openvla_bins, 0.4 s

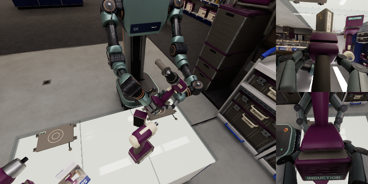R 85 78 757, 51 44 74, 37 67 -65, 68, tips 0 -41 146, 12 45 147, -12 44 147. L 134 59 765, -93 36 -11, 34 68 -65, 58, tips 0 40 145, 12 -35 147, -12 -35 146. Camera 746, 3 -71 -71

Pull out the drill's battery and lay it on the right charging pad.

128 128 128 128 128 128 0 128 171 119 128 113 135 128 120 137 128 128 128 128 128 128 88 128 128 128 128 128 128 128 128 128
